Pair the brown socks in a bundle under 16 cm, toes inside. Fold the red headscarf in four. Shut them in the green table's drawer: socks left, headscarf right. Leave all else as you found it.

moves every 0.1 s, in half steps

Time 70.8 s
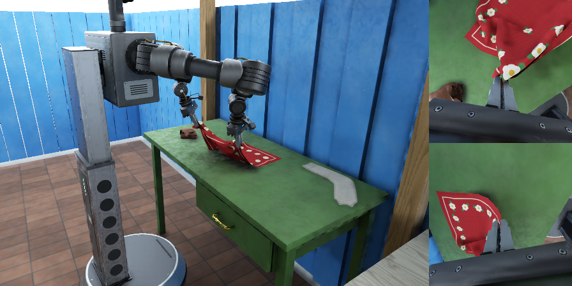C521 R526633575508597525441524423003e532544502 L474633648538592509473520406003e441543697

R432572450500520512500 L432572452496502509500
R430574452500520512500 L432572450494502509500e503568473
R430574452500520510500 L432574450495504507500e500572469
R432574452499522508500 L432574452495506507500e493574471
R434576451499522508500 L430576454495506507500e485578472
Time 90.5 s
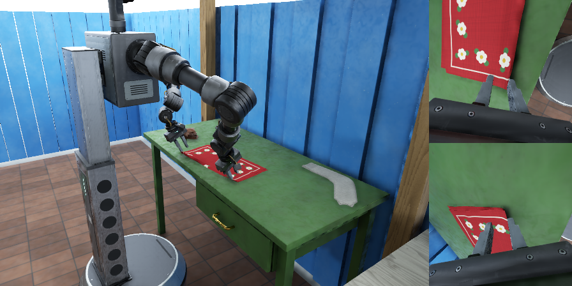C521 R521658558525587543432547444028e517557480 L459658635538592510424537446028e441571684

R484454489502498500500 L494454503486518533503e499434551
R486468492504492499500 L504466520488526525500
R487480494506486499503 L514474534489534516506
R487488496508482499500 L523484549490538510500
R487494496508482499505 L529490558489538508503
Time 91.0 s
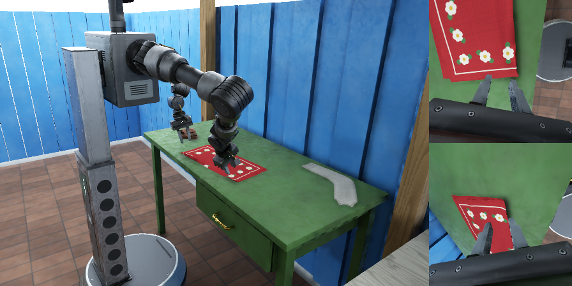C521 R517651556521584549439551440033e514552473 L462651642521598494408518466037e435559700

R487496496508484499500 L529494560489538508500
R487498496508482501500 L531494559492540510503
R487498494508482501500 L531494559492540510500e484466525
R489498494508482499503 L532492561492538510500
R489496496508484499500 L529494560491538508500
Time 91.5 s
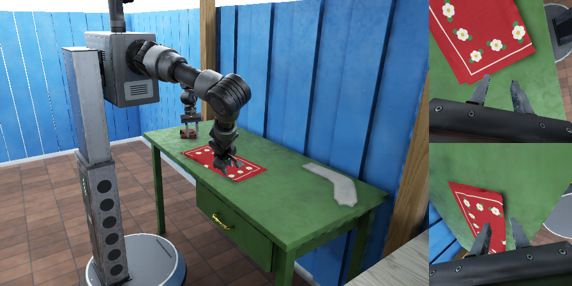C521 R514651555514580558449556435036e511550470 L470649657508598481400508498040e428551709

R487496496508484499500 L529494560491538508505
R487496496508482499500 L529494560492538510500
R487498496508482499504 L531494559492538510503
R489498496508482499500 L531494557492538510500
R489498496508484501500 L529494556492536510500
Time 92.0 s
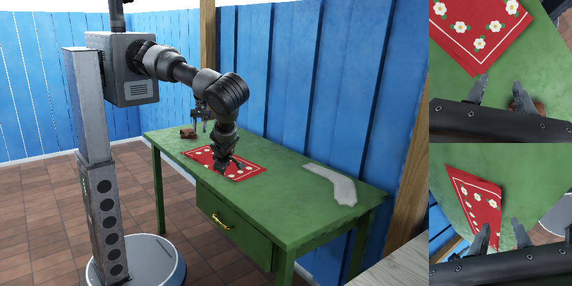C521 R511650554505576565460561431040e510549469 L478648673492596473405501531048e433546706

R491498498506490499500 L517494536495524505500
R496498499502496500500 L507498515
hold
hold
B500500499
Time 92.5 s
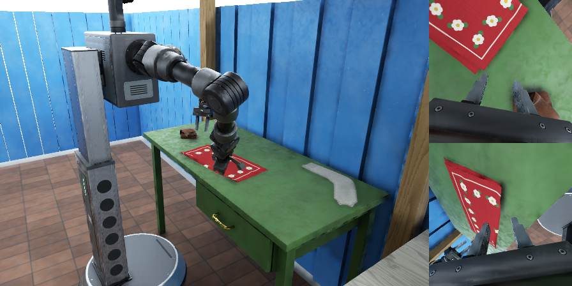C521 R510650554503575566462562431040e510548468 L479648676489596473407500538048e436545703

B502500492
B504500478
B507500462
R500502498 L502500498 B510500447
R499502496 L503500495 B513499436
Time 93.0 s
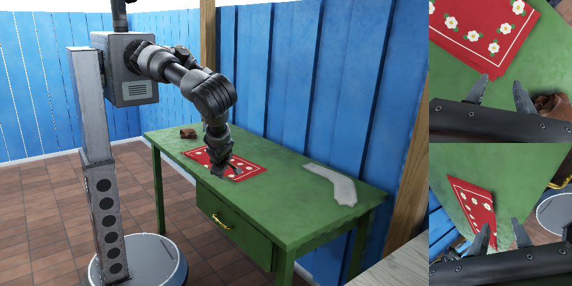C521 R509650542511575565454562436040e501548459 L493648667486596474412500548048e450545700

B514499429
B515499426
B515499425
L498498500 B514499428
B512499438
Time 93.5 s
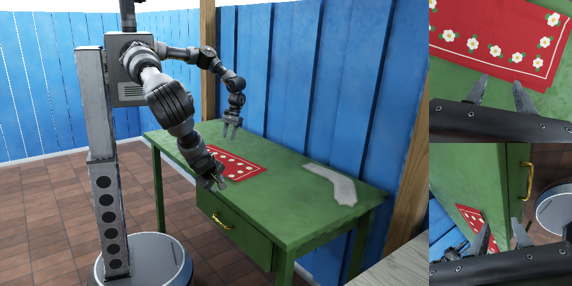C521 R503650516527575560439562450040e473548438 L520648640479596479428500569048e486545683

B510499448
B508500461
R500498502 L499500504 B505500477
hold
R501498504 L499500504
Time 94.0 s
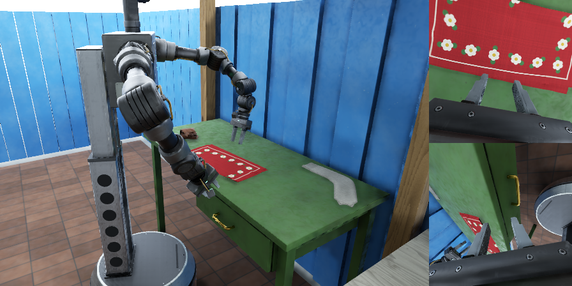C521 R499650507533575557435562457040e459548431 L528648629477596481435500576048e502545673

hold
hold
L500500500
L500500500
hold
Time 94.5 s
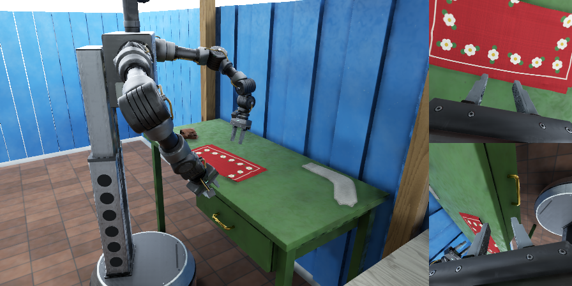C521 R499650507533575557435562456040e459548431 L528648629478596481435500576048e501545673

hold
R503538506500500500497
R506580511
R508602513500502500500
R508600513
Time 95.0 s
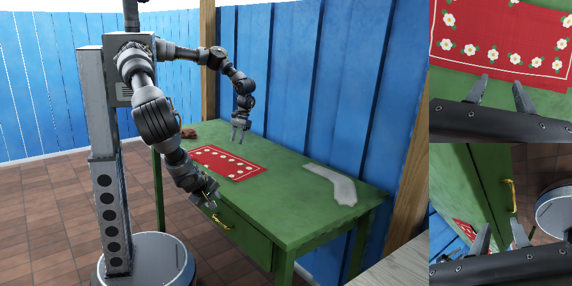C521 R501665509533575557435562457037e465558436 L528648630478596481435500576048e501545674

R506598513
R507594515500502500496
R510586519e523570549
R512574520e521562547
R515562524
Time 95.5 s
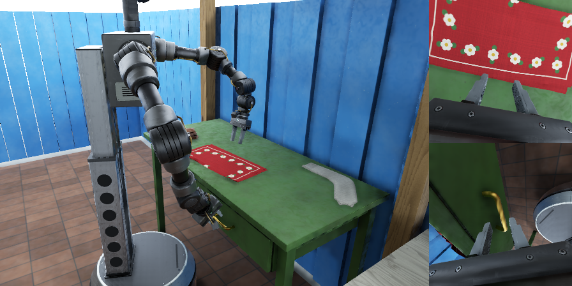C521 R503687514534575557434562458033e471577447 L528648630478596481435500576048e501545674

R515552528
R518542531
R518536529
R510524519
hold
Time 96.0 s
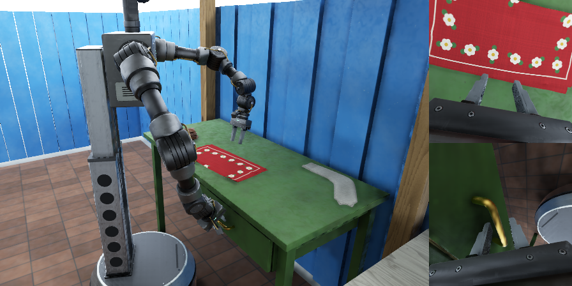C521 R507697520534575557434562458033e474587456 L528648630478596481435500576048e501545673

hold
R500498498500500500466
hold
hold
hold
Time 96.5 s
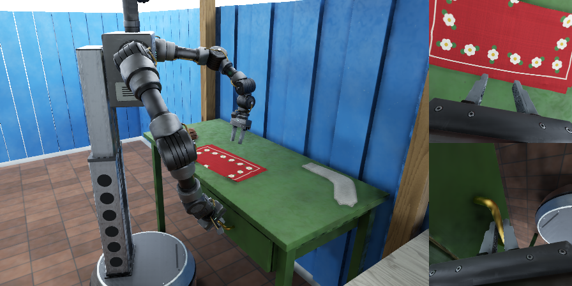C521 R507696520534575557434562457012e474587456 L527648630478596481435500576048e501545673

hold
hold
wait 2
R484502491
R463502478
R435504459
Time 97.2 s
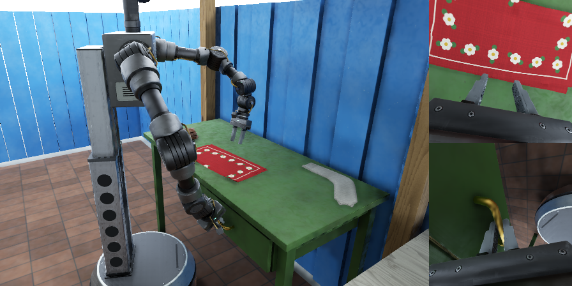C521 R506696520534574557435563457012e473586455 L528648630477595481435500576048e501545674

R410504443
R396504434
R392504431
R392504433
R394504434
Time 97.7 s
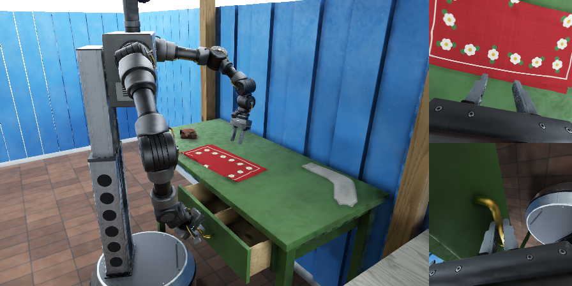C521 R485696506535574558436564458012e460584447 L528648630478596481435500576048e501545674

R394504432
R390504431
R390504431499500504500
R392504433
R392504433
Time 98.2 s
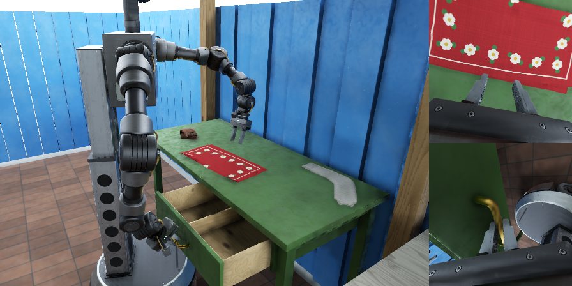C521 R462696490536573558436564458012e447583443 L528648630478596481435500576048e501545674

R392504435
R395504436497500505500
R402504441
R411502449
R425502457
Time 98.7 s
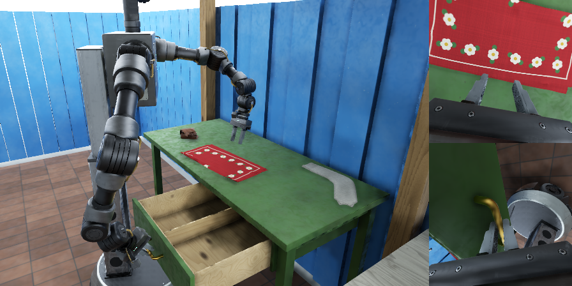C521 R440696476536574557436564458012e434585442 L528648630478596481435500576048e501545674

R444502470
R465502484
R479502494
hold
hold
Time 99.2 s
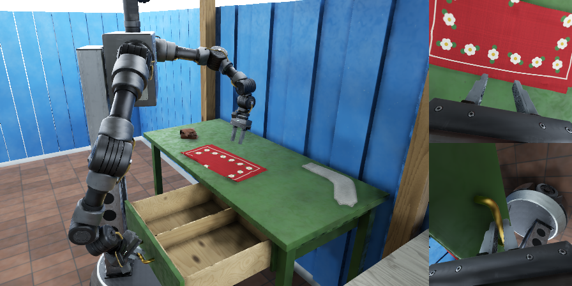C521 R435696473536574557436564458012e430586443 L528648630478596481435500576048e501545674

R498500500500500500500
hold
hold
hold
R500500500
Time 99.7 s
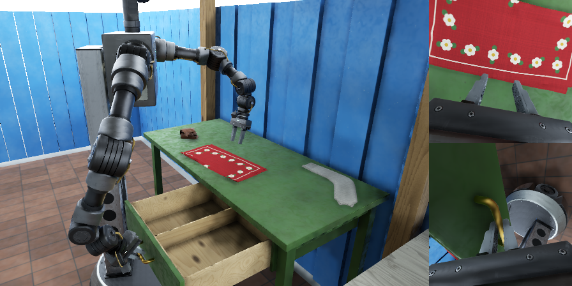C521 R435696473536574557436564458012e430586442 L528648629478596481435500576048e501545673

hold
hold
hold
R500500500500500500522
hold
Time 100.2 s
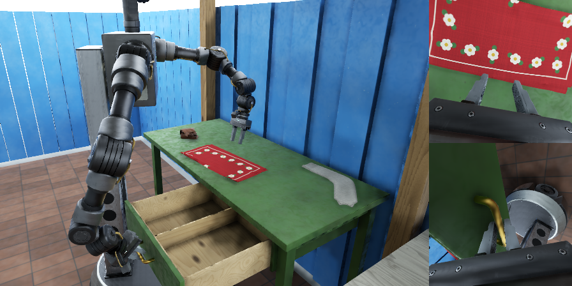C521 R435696473536574557436564457023e430586442 L527648630478596481435500576048e501545673

hold
hold
R495492495500500502500
R479464473
R467432453497500505500
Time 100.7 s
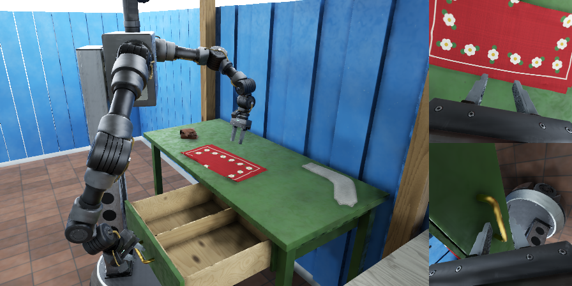C521 R432691469535575557435563457034e430583441 L528648630478596481435500576048e501545674

R481412455488502510500
R504404469481504518500
R521402482477506520500
R528406489478506522500
R542422504482510524500
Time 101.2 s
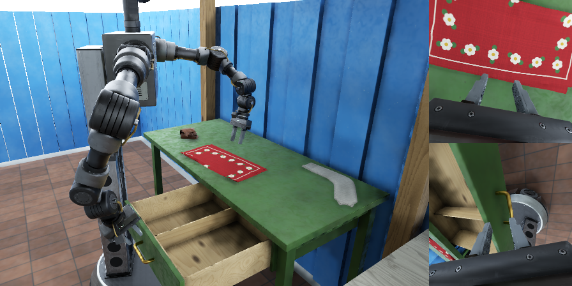C521 R435668463524588541424543451034e441552428 L528648630478596481435500576048e501545673

R556442518490516524500
R574464535497520525500
R586478545498522525500
R595486552500522524500
R595488552500524524500
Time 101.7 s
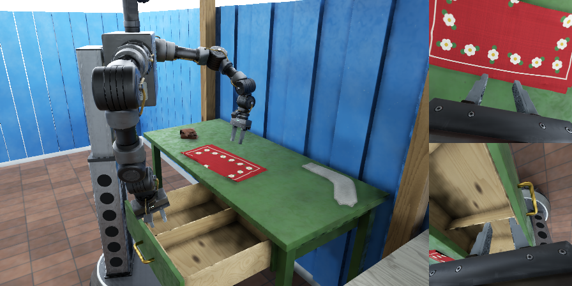C521 R456660472511593535409524466034e445536427 L528648630478596481435500576048e501545673

R591488552500524524500
R588486555500524524500
R584488558500524524500
R579488563498524525500
R574488570498524521500
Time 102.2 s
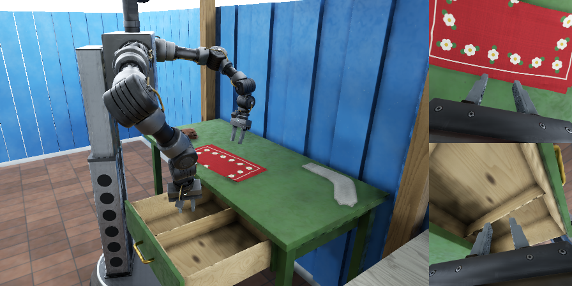C521 R478657487499594534401504487034e452544429 L527648630478596481435500576048e501545673

R567488575499524516500
R558488581498524509500e554552529
R553488588497524505500
R548486593498524500500
R543488598498524500500
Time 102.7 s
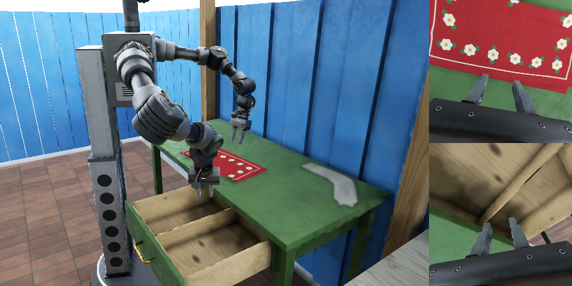C521 R493653509501595532400498508034e466557436 L527648630478596481435500576048e501545673

R537488603496524501500 L502504498500502500500
R536488605496524501500 L502506498
R532488604498524500500 L502506498
R525490603498524500500e578544583
R515490605496524501500
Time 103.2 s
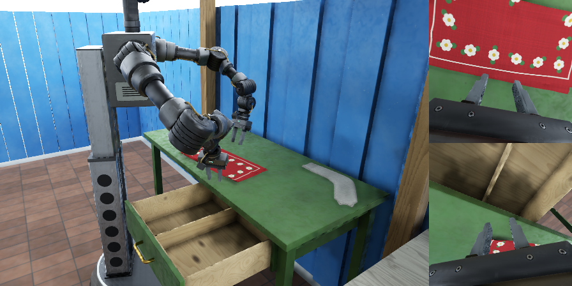C521 R501651535507595529404498529034e484572453 L528649629477596481436500577048e502546672

R509492604496524501504
R501494606496524501500
R493496605496524501506e583512627
R485498605496524503500e591484638
R481500605496524503503e589466650
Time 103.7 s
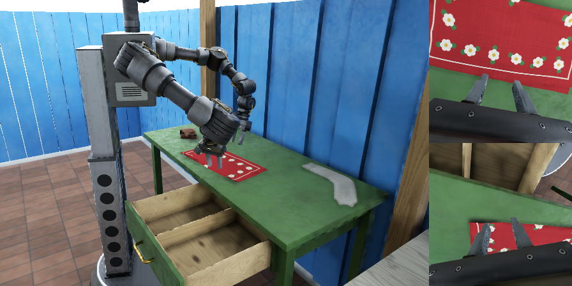C521 R500650562511596524412498548043e506577483 L528649629477596481436500577048e502546672

R475502604494524503500e575460663
R471500605494524503503e559454674
R470500603496524503500e538452672
R468502604496522503500e519460665
R469502605496522503500e499462661
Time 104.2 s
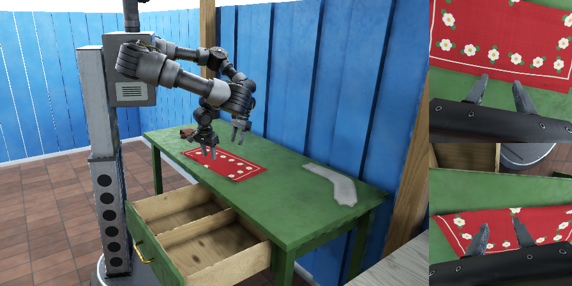C521 R493650589514598518424499565046e519566526 L528649629477596481436500577048e502546672

R471500595496522503500e485470641
R482498558e487482582
R491500520498504502503
R500500500
R501500496502500500500
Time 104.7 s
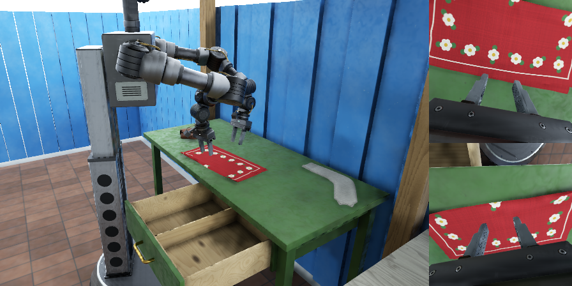C521 R490650599514598515429499571049e517562545 L528649629477596481436500577048e502546672

hold
R498500500500500500500
R498500502
hold
hold
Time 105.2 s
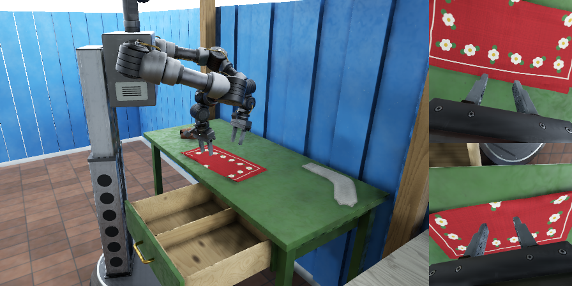C521 R490650600514598515429499571049e517562545 L528649629478596481436500577048e502546672

hold
hold
R500500500
hold
R502500498
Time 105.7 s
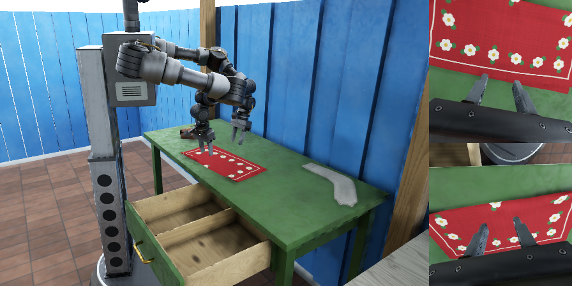C521 R490650599514598515429499571049e517562545 L528649629478596481436500577048e502546672

hold
hold
R500504500
R500528502 L500508500
R502554502500502498500 L500518502
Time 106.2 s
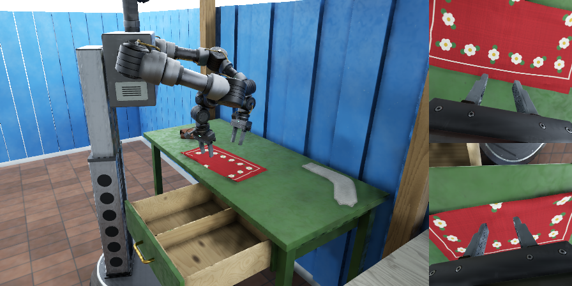C521 R491654599514598515429499571049e517564544 L528650629478596481436500576048e502546672

R504566499 L498522500
R504562499502500498500 L500522500
R504548499502500498500e489528494 L500522500
R500532500 L500522500
R500514500 L498520502
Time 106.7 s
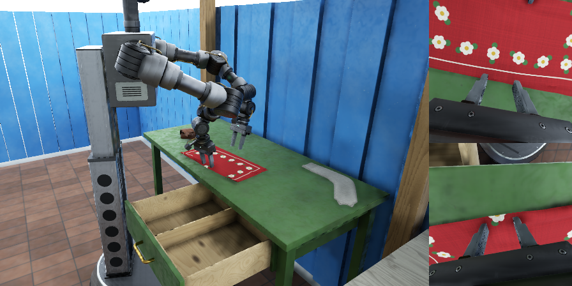C521 R491666599516598515430500571049e514573542 L528655629477596481436500577048e501550670

R498504498500500500497 L500520502
R497502496500500500509 L500522502
R493502493 L500522500
R490502492500500500490 L498522500
R488502492 L500520500
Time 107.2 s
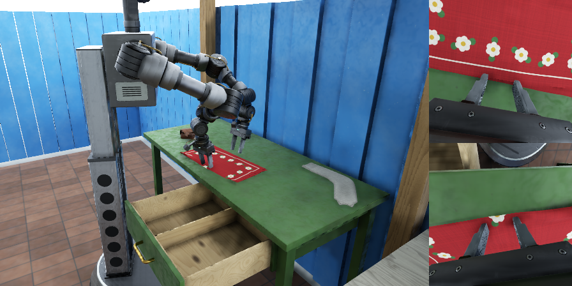C521 R490666598516597516430500571048e513573542 L528661630477596481436500577048e501554668

R493502493 L500512500
hold
R500502498498500500510
hold
hold
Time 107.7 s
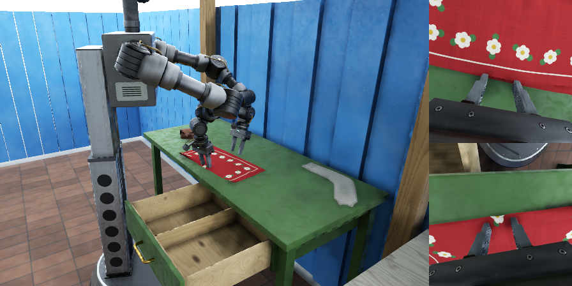C521 R490666598516598515430501571045e513574542 L528662630477596481436500577048e501556667

hold
L500500500
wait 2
L498510498498500502500
L495518495
L493522493496502503500
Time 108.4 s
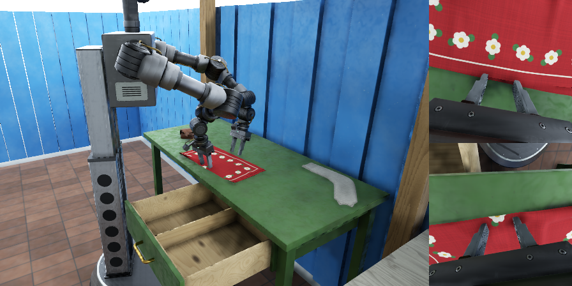C521 R490666598516598515430500571048e513574542 L527664629476595480436500577048e500557666

L495520493
L495514495498502502500
hold
R500504498500500500490 L498502500500500500490
R500504498500500500490 L500502502500500500490
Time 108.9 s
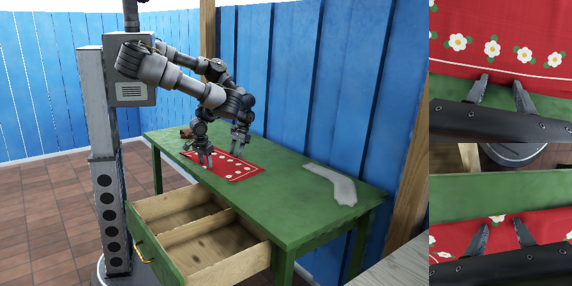C521 R490666598516598515430500572046e513574542 L526666628475595479437500577048e500560665

R500502498500500500490 L500502502500500500490
R500502500500500500490 L500502500500500500490
R500504500500500500490 L500502500500500500490
R500504500500500500490 L500502500500500500490
R500502498500500500490 L500502500500500500490
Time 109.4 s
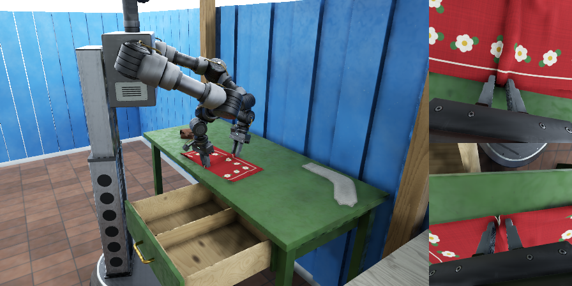C521 R489666598516597515430500572019e513574542 L526666628475595479437500577021e500560665

R500504498500500500490 L500502502500500500490
R500504500500500500492 L500502502500500500491
L500502502500500500493
R500504500498500502495 L500502502500500500494
L500502502500500500494
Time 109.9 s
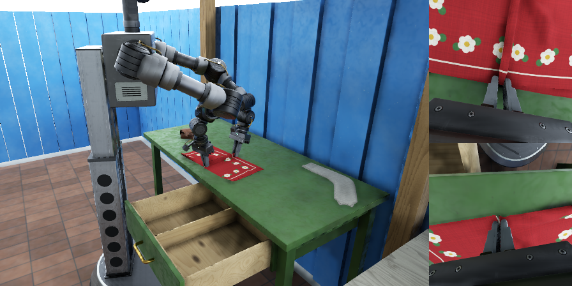C521 R489666598516598515430500572003e513574542 L526666628475595479437500577011e500560665

L500502500500500500494
R500504500500500500500 L502502500500500500494
hold
L500502502
L500502502
